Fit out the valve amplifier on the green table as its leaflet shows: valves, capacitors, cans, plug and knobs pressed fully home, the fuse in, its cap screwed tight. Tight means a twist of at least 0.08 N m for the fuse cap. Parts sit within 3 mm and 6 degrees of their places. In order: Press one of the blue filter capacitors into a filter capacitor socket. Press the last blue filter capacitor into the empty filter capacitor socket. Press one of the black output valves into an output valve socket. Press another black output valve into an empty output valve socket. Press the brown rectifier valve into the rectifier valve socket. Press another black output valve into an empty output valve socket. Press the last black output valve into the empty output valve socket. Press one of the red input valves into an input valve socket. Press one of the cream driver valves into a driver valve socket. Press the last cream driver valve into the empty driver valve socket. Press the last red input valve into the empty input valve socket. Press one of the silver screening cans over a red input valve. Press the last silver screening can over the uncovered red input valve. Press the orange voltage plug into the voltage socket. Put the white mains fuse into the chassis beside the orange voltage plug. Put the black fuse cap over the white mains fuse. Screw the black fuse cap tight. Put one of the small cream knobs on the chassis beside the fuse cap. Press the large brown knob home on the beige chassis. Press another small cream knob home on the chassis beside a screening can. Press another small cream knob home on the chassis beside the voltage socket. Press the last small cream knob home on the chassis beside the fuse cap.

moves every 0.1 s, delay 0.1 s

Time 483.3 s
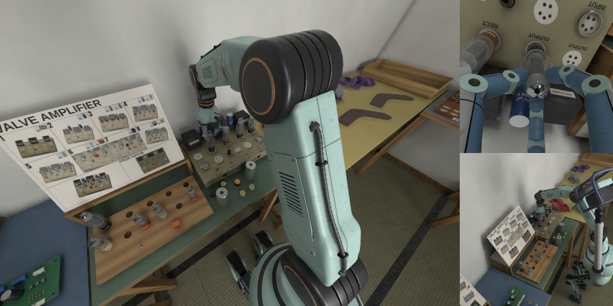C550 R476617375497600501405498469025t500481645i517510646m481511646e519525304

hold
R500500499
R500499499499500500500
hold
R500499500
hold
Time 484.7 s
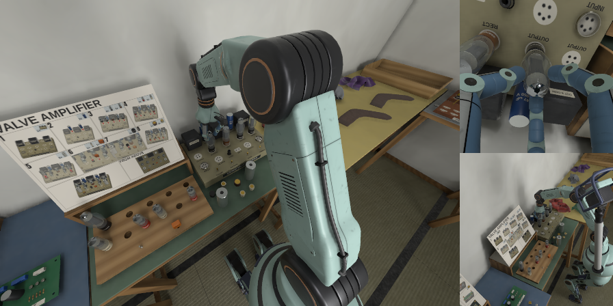C550 R476616375497600500405497469034t500476645i521512646m477513646e519525304

hold
R500499500
R500497500
R500492500
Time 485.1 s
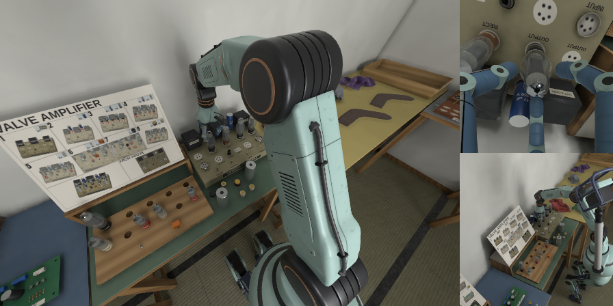C550 R476616375497600500405497469049t500468646i528516646m472517646e519525304

R500487500
R497479497
R493471493t500499500
R484470485
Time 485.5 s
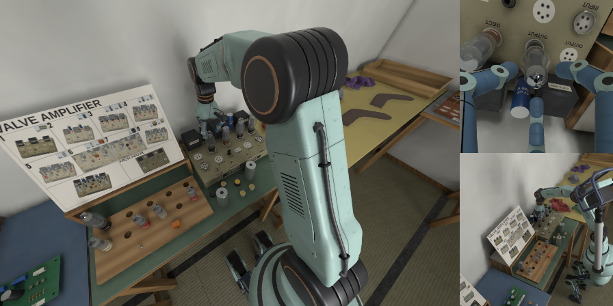C550 R476610375497600500405497469049t500468646i528516646m472517646e520524302

R473473476500501499500
R466479469500502499500
R462484465500502500500
R461489464500502500500
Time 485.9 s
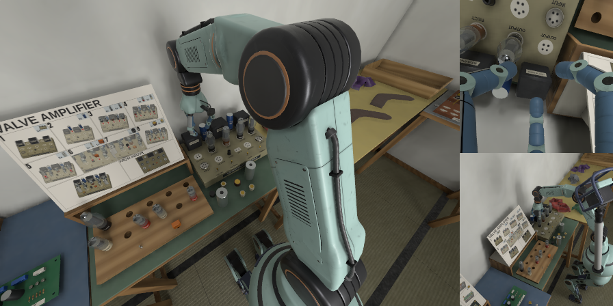C550 R466599365498600500405498470050t500467646i528516646m472517646e519521296

R461492464500503500500
R461494464499504500500
R461495464499504500500
R460497463500504500500
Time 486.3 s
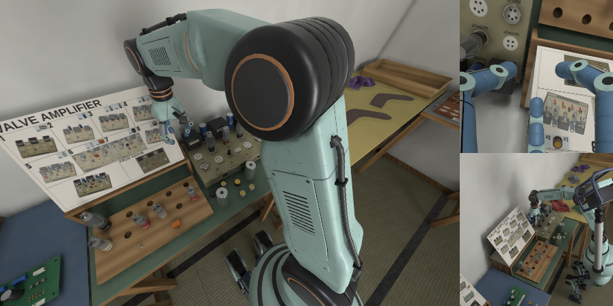C550 R449594349499600500403499475050t500467646i528516646m472517646e514520291

R460499463500504500500
R461500464499504500500
R461501465499505500500
R461503464500505500500
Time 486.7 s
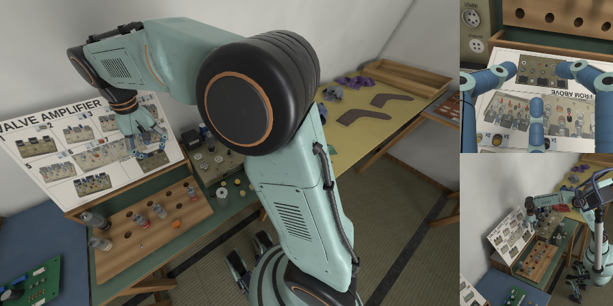C550 R432594332499600500402499481050t500467646i528516646m472517646e507522288

R461505463500504500500
R461506464500504500500
R461508465500504500500
R461510464499504500500
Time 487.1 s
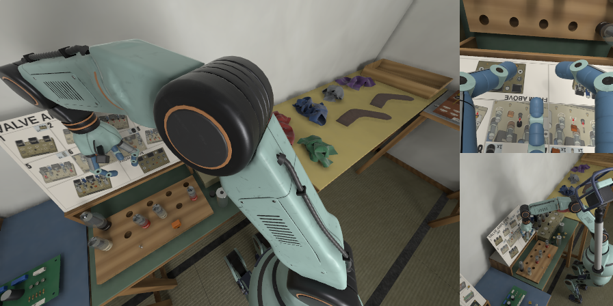C550 R415595316500600501401500488050t500467646i528516646m472517646e496527285

R461512464499503500500
R462516465500502501500
R463520466500502501500
R467524469
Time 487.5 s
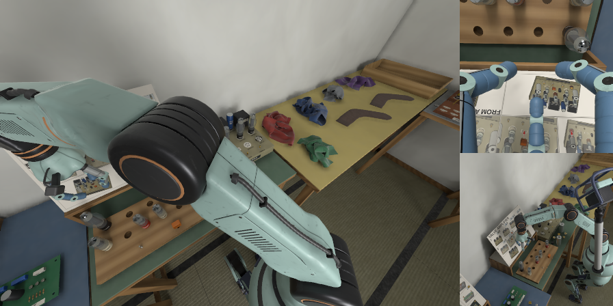C550 R399601300501600500400501492050t500467646i528516646m472517646e483537280

R473530475
R481530482
R490524491
R497515497
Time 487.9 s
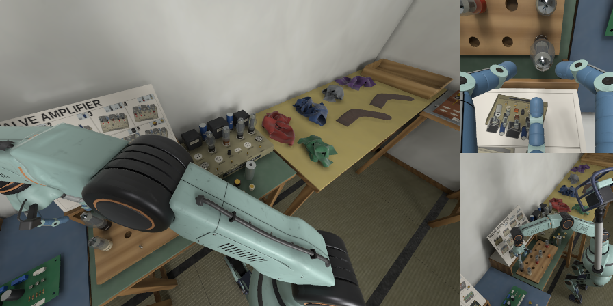C550 R387612289501600500400501494050t500467646i528516646m472517646e473548275

R500507500
hold
hold
hold
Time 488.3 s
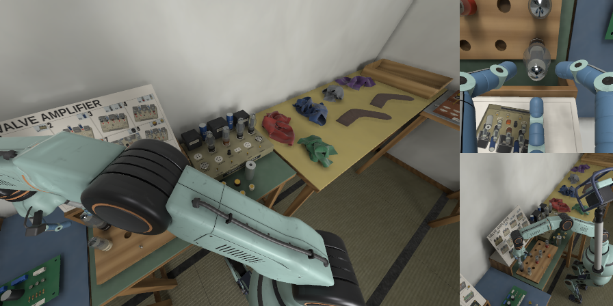C550 R386617288500600500400500494050t500467646i528516646m472517646e472549275

R500510500t500505500i496498500m504497500
R500519500
R500520500500501500500i496498500
R500514500t500505500i496498500m504498500
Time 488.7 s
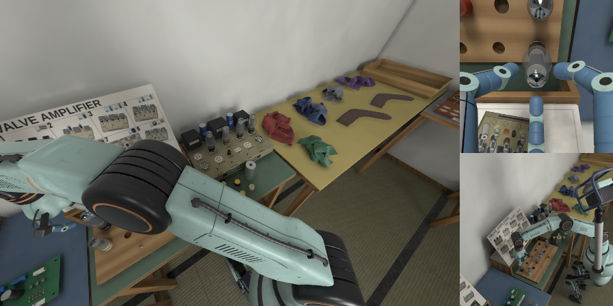C550 R386622288500600500400500494042t500471646i525515646m474515646e472549276

R501508499t500504500i496498500m504498500
Rt500504500i496498500m504498500
R500500500t500504500i496498500m504498500
Rt500504500i496497500m504498500
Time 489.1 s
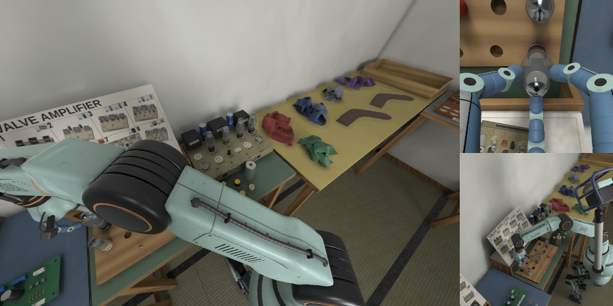C550 R386625288500600500400500495033t500476646i521513646m478512646e471549276

Rt500504500m504498500
Rt500499500i501500500m501499500
Rt500511495i486492493m514492493
R500499500t500522488i472484482m527484482
R500493500t500531481i463479471m536479471
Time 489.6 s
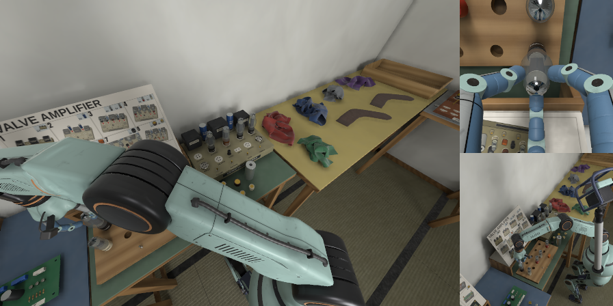C550 R386625288500600500400500495028t500478646i519511646m481511647e471549276

R501484500t500529483i465480472m534480473
R505473502
R512464505
R524463510
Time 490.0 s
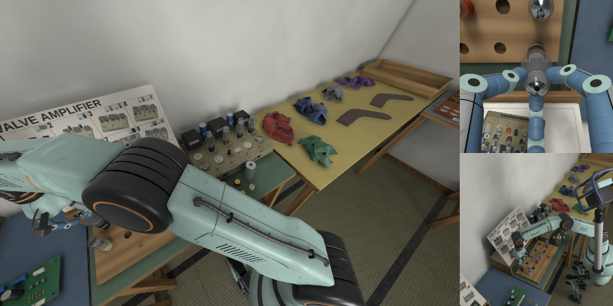C550 R387618288500600500400500494024t500480645i518511646m483510645e473547276

R535465514
R540470518
R542474520
R542477523
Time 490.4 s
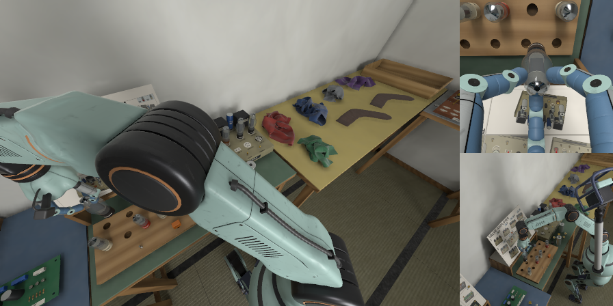C550 R400603294499600500400499494024t500480645i518511646m483510645e486533278

R542478525
R541480527
R541482530
R539484532
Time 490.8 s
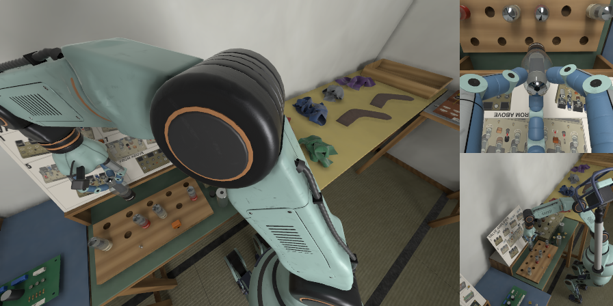C550 R419594305499600500400499494024t500481645i518511646m483510645e502522280

R538486534
R537488536
R536490539i466479472m534482473
R533493541
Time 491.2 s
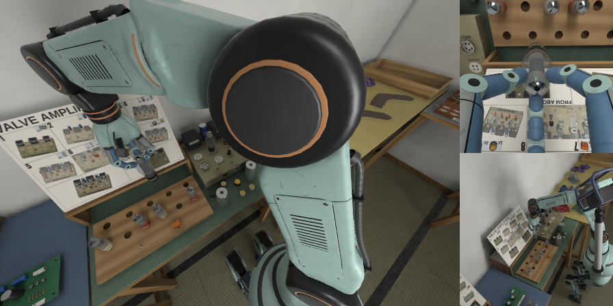C550 R435588320500600500400500494024t500481645i518511646m483510645e513517282

R532496542
R529498544
R527502545
R524509546
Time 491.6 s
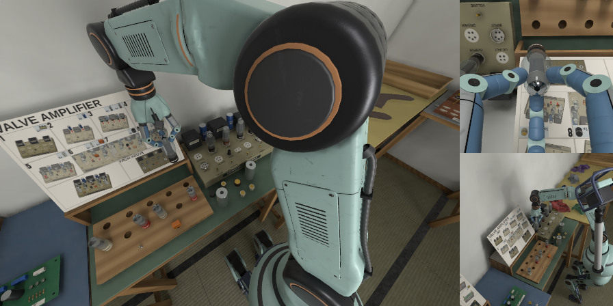C550 R449586339500600500400500494024t500481645i518510646m483510645e518517286

R522515545
R519524541
R514533535
R508539523
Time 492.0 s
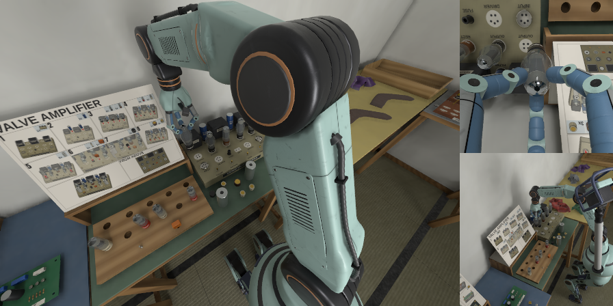C550 R458592358500600500400500494024t500481645i518510646m483510645e516521294

R504540512
R502532504
R500522500
R500510499
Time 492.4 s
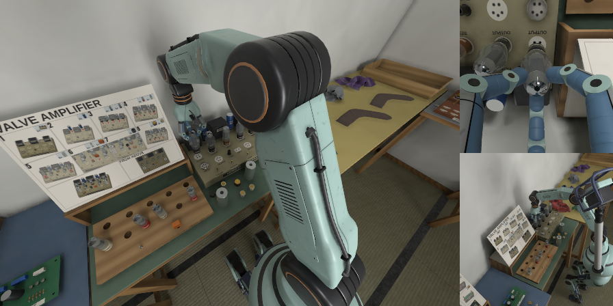C550 R461608365500600500400500494024t500481645i518510646m483510645e514524300

hold
hold
R500500500
R500502499
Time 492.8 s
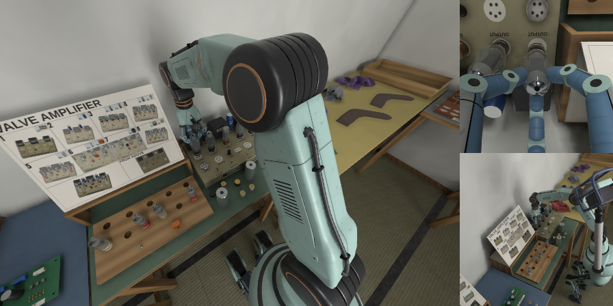C550 R461611365500600500400500494024t500481645i518510646m483510645e514525300

R499505499499500500500
R499505499
R500505500
R500506500
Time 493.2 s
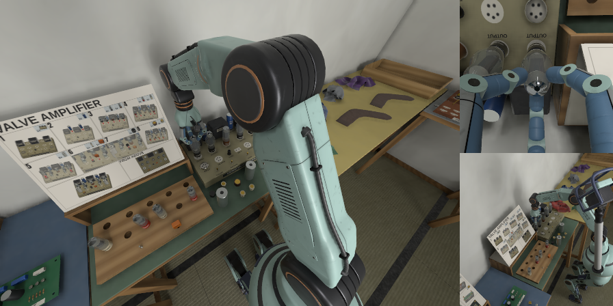C550 R461613365500600500400500494024t500481645i518510646m483510645e513525301

R500506500
R500507500
R500508500
R500509500
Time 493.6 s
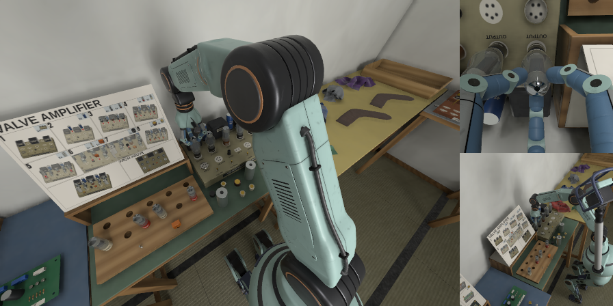C550 R460615365500600500400500495024t500481645i518511646m483510645e513525301

R500509500500500500500
R500511500i465479472m534482475
R500512500
R500514500i466480473m534481474
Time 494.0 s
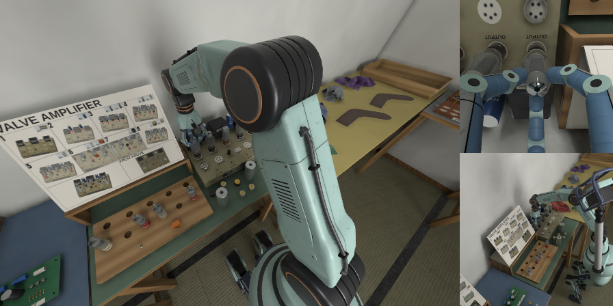C549 R460616365500600500400500495024t500481645i518511645m483510645e513526302

R500513500
R500515499499500500500
R499500500500500500500
hold
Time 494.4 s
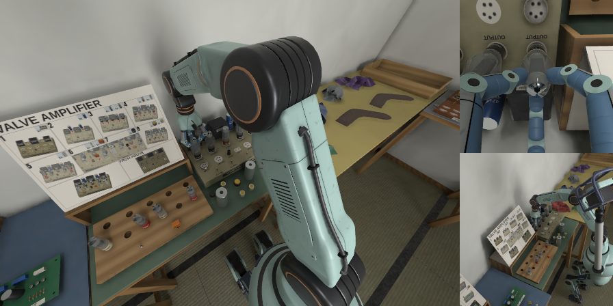C549 R460616365499600500400499495024t500481645i517511645m483510645e512526302

hold
R500501499499500500500
hold
hold
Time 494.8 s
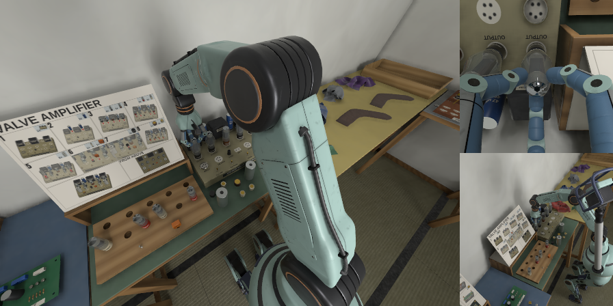C550 R460616365500600500400500495024t500481645i518511645m483510645e513526301

R500500499
R500499499
R500499500
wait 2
Rt500515493i481489489m519489489
Rt500499500i499500500m501500500
Rt500498500i502501500m498501500
R500499500t500496500i503502500m497502500
Rt500490500i508504500m491505500
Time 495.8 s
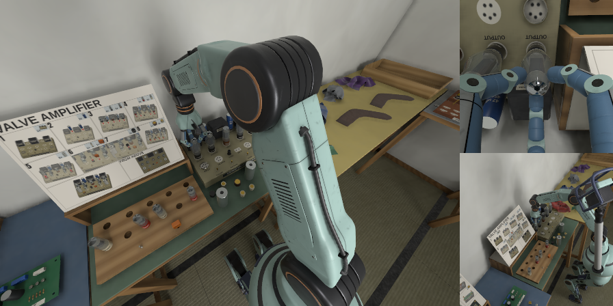C550 R460616365500600500400500495028t500478646i519512646m481511646e513526301

Rt500488500i509505500m490506500
Rt500492501i507504501m492505501
Rm496502501
R500499500
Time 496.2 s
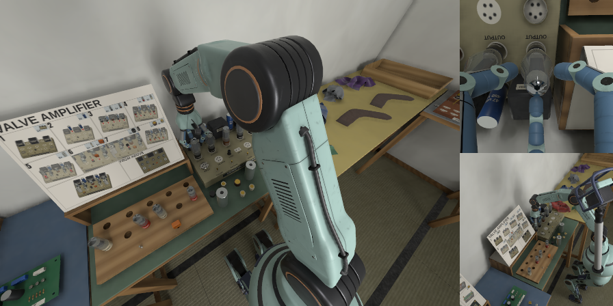C550 R460616365500600500400500495048t500467646i527516646m472516646e513526301

R500498500i501500500
R500494500
R500488500t500499500
R500481498
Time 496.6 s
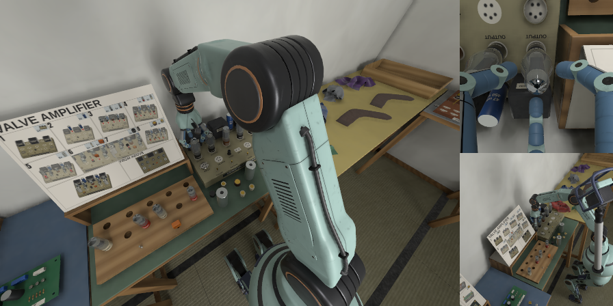C550 R460615365500600500400499495050t500467646i529517647m471516647e513525301

R500476494
R501478484500503500500
R501486471500506500500
R501494463500510499500
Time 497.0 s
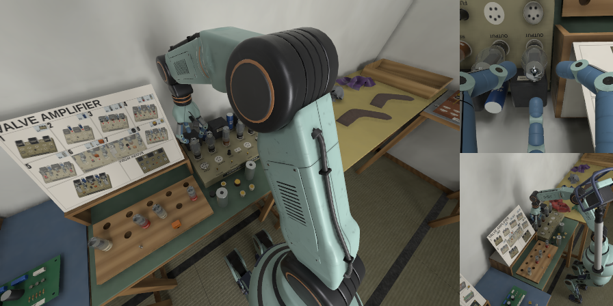C550 R461606362499600500400499497051t500466646i529517647m471516647e516522297

R501502461500514499500
R501507463500517500500
R501509466500517500500
R501510467499516500500
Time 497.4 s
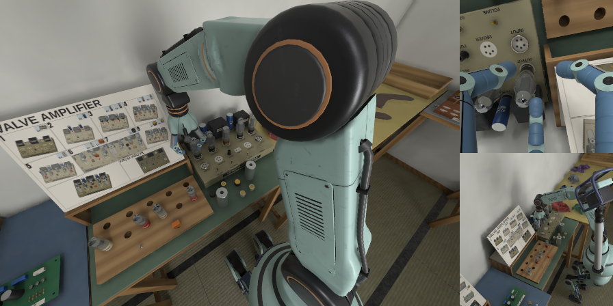C550 R461606345500600500401500516051t500466646i529517647m471516647e521516288

R500512467499517500500
R500516466500517500500
R501520463500515500500
R501524463499512500500
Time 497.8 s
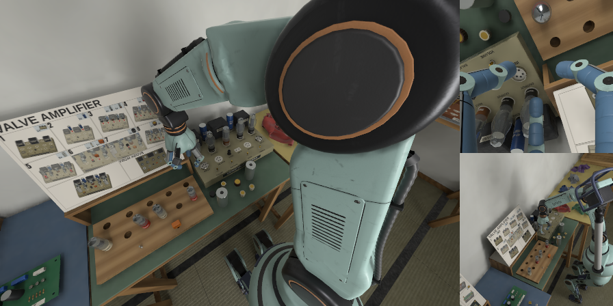C550 R462611331500600500408500540051t500466646i529517647m471516647e524513282

R501527468499508500500
R501526477500504500500
R500520488
R500513495
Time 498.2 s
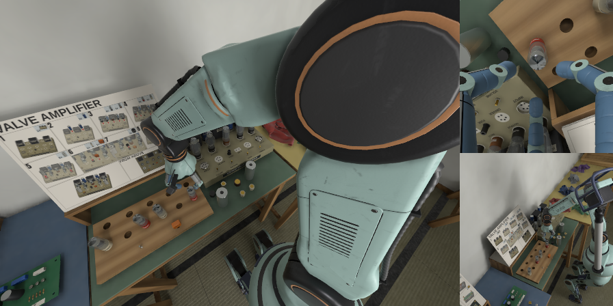C550 R462622317500600500415500552051t500466646i529517647m471516647e525512279

R500506499499500500500
R500501500
hold
hold
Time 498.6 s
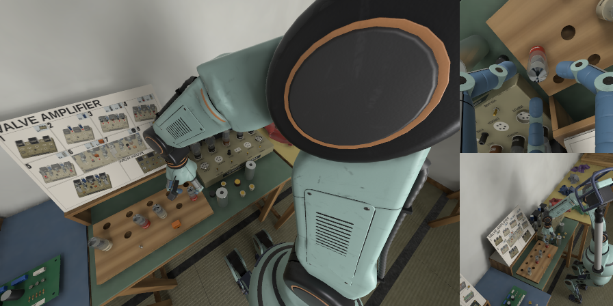C550 R462626316500600500415500552051t500466646i529517647m471516647e523513280

R500511501t500505500i496498500m505498500
R500521501
R500521500501501500500i496498500m505498500
R500515500t500504500i496497500m505497500
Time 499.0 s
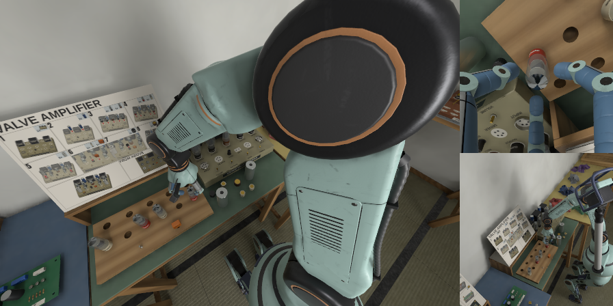C550 R462631316500600500415500552043t500471646i526515647m475515647e521514282

R500508500t500504500i496497500m505497500
Rt500504500i496497500m505497500
Rt500504500i496498500m505497500
Rt500504500i496498500m505497500
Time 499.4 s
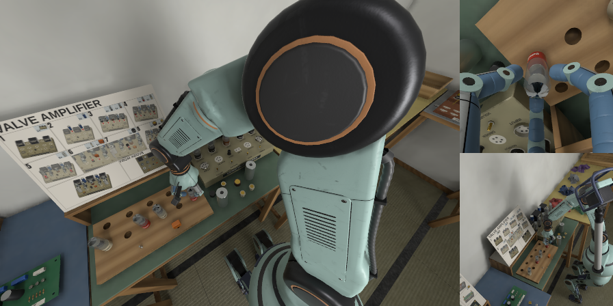C550 R462634316500600501415500553033t500475646i522512647m480512647e519515283

Rt500504500i496498500m505497500
Rt500504500i499500500m501499499
Rt500505498i493496497m508496496
R500499500t500516492i478488487m522487486
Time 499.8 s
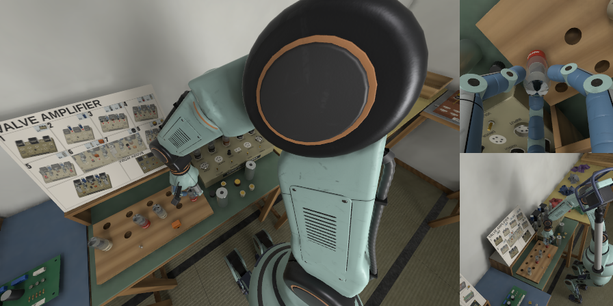C550 R462634316500600501415500553028t500478647i520512647m482510647e519515283

R500492500t500526485i466480475m534480474
R501483501t500529482i463479471m537479470
R507474507t500528483m536480471
R515469516m536481471
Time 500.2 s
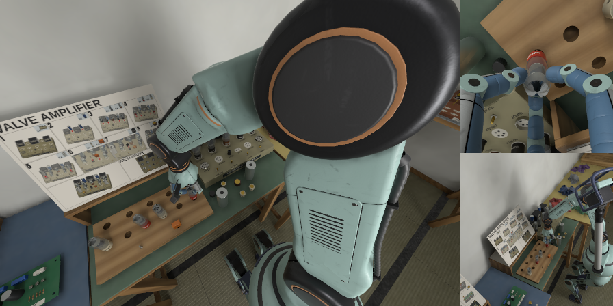C550 R463629317500600501415500553023t500480645i518511646m484509646e521514282

R525471525
R532476532499500500500
R535482536
R536486537
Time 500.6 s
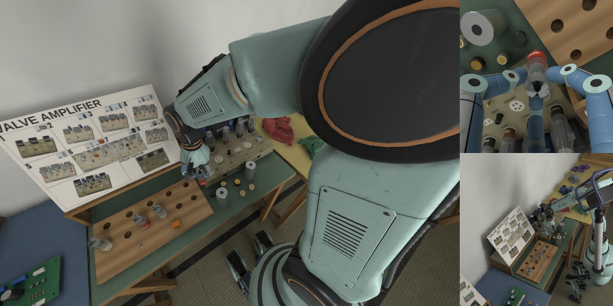C550 R474618329499600500415500553023t500481645i518511646m484509646e529511279

R537489537
R538490538
R538493538
R538494539
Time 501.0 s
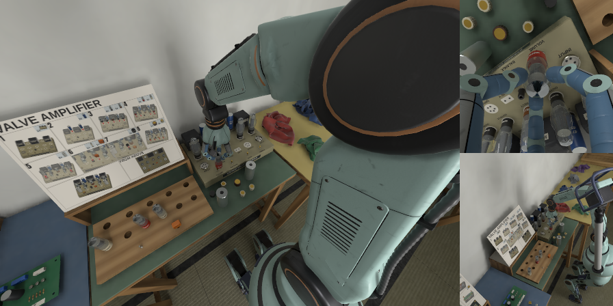C550 R490613345499600500415499553023t500481645i518511646m484509646e532511280

R537496539
R538497539
R538499539
R538500539
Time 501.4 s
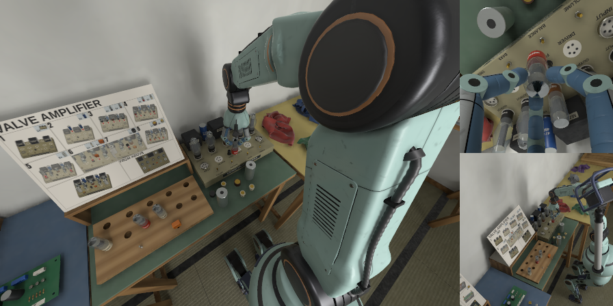C550 R506611362499600500415500553023t500481645i518511646m484509646e533513286

R539501539
R538503539m536482472
R538505539
R537508538
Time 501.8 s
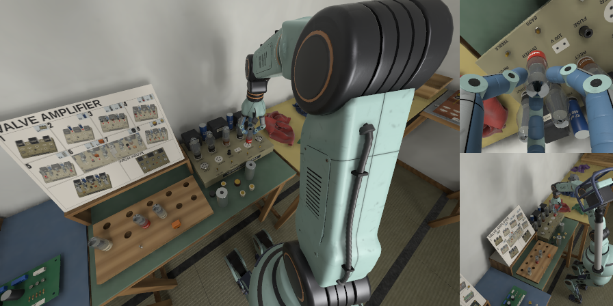C550 R523611380500600500415500553023t500481645i518511646m484509646e534517298

R533513534
R528516528
R517518518
R507517507
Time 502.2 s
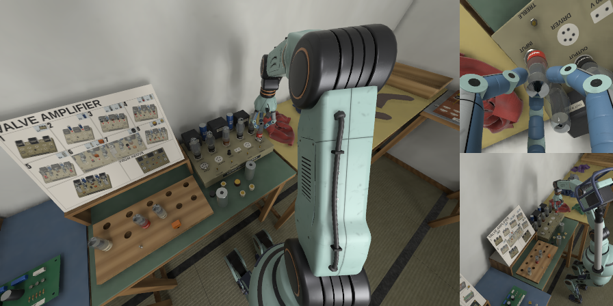C550 R536617393500600500415500553023t500481645i518511646m484509646e538525310

R501510501
hold
R500500500
R500500500
hold
R500501502
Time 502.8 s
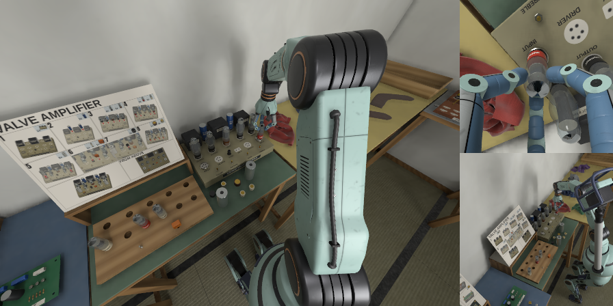C550 R537621394500600500415500553023t500481645i518511646m484509646e538526313

R500503504
R500504504501500501500m537482471
R499504503
R500505501
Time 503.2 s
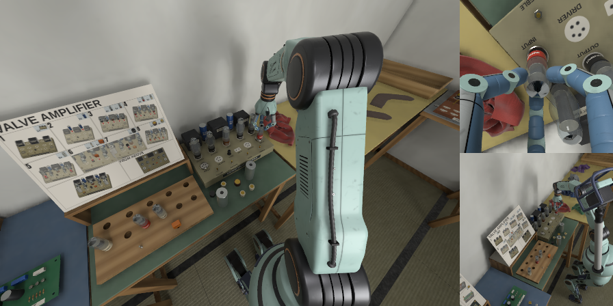C550 R537622395500600501415499553023t500481645i518511646m484509646e538527314

R500506500
R500506500
R500507500
R500508500
